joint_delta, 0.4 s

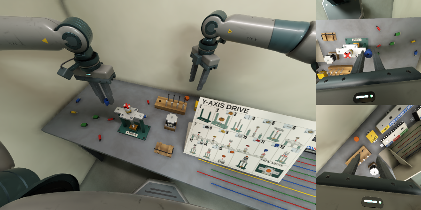R joints 100 27 -94 95 -81 90 -53, 625 -108 1007, 0 0 -100, -87 -50 0, 61. L joints 117 58 -108 133 -76 85 69, 438 283 1017, 0 1 -100, 4 100 1, 28. Torso joints 677. Base. Head 9 50. Camera 132 13 1398, 63 10 -77, 15 -99 0

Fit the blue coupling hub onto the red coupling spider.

R501500500500501500501500 L528375524485559469723472 T499 B500500500 E500499
